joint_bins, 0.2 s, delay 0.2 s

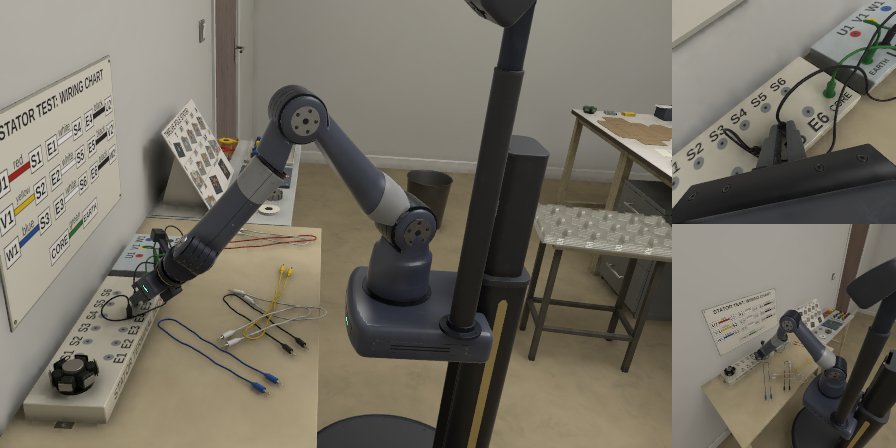R joints -20 51 88 -80 32 116, 635 89 65, 64 -33 -70, -46 -89 0, 10. Torso joints 509. Base. Camera 274 1225 794, -4 -91 -42, -100 2 7

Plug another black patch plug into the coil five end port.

128 128 128 128 129 127 0 128 128 128 128
